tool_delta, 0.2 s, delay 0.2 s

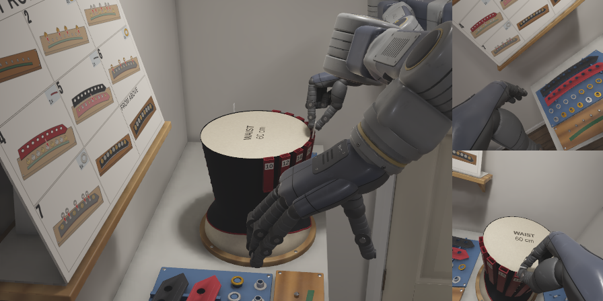R 161 451 972, -33 91 -24, -87 -19 46, 0, tips 16 39 124, 18 51 126, 6 45 63, -10 42 56, -22 41 51. L 79 365 462, 0 100 0, 99 0 -14, 96, tips 15 12 123, 21 -106 124, 4 -106 125, -13 -107 122, -28 -104 102. Base. Camera 728, -2 46 89, 100 5 0

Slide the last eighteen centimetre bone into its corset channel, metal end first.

R496499513500500500500t500498500i500502500r500500500l501500500 L500500500500500500500
